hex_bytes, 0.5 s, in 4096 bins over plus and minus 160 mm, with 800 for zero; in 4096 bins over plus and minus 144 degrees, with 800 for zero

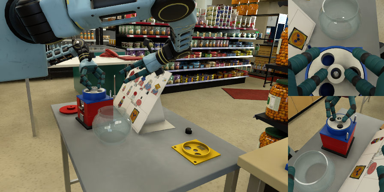R -36 166 834, -74 54 40, 48 0 88, 112, tips 19 -74 127, 19 73 127, -19 73 127, -19 -74 127. L -220 245 946, 41 72 -56, -81 1 -59, 46, tips 19 31 131, 19 -31 131, -19 -20 130, -19 21 130. Base. Camera 432, 1 30 96, 100 -3 0

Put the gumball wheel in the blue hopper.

80080080080080080000080080080080080080080080080080080080079080486A800800800972800800800800800800800800800800800800800800800
